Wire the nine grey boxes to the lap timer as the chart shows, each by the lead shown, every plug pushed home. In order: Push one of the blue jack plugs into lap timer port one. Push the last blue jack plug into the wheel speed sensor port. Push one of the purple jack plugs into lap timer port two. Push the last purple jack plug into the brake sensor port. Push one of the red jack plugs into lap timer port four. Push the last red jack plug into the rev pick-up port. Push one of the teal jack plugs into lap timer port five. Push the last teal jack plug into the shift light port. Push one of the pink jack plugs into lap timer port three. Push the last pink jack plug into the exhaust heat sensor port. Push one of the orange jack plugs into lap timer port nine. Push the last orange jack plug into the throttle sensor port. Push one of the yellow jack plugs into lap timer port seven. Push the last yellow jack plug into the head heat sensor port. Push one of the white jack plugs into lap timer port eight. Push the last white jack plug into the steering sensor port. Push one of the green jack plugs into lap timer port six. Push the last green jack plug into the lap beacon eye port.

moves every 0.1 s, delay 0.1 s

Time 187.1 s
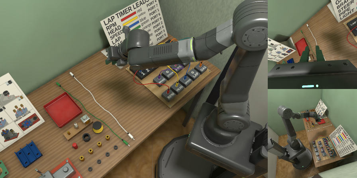C556 R474683407449580531585541534020e575588358

R444527512517491496500
R451534521516493496500
R458540527514494495500
R465544533512495496500
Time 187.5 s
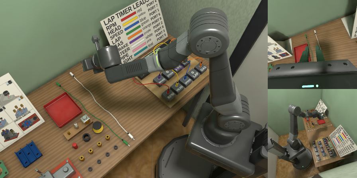C556 R448694411449574543580523555020e549599361

R469547536511496496500
R473548537510496497500
R473548538509496498500
R474549538508497499500
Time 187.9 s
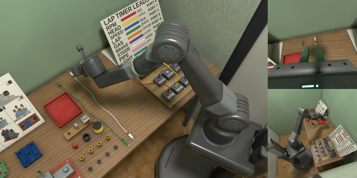C556 R432713424450569552577508564020e529616370

R475550537506498499500
R479548532504499500500
R485544527502501501500
R491536520
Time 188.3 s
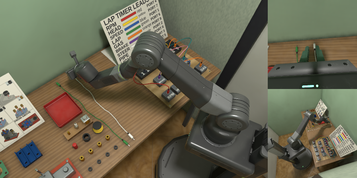C556 R419734438449565556574500567020e515638381

R496527515
R500517510500501500500
hold
hold
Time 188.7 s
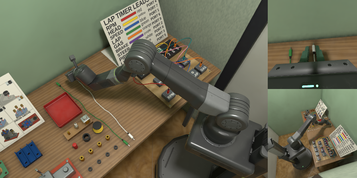C556 R415746444449564557575500566020e510649385

hold
hold
R501500500
R500502501
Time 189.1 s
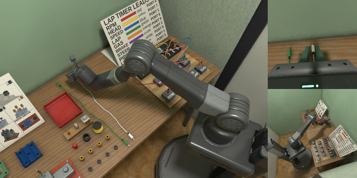C556 R416746444449564557575500566020e510650386

R499509503
R497515505500499500500
R497516505
R498514504
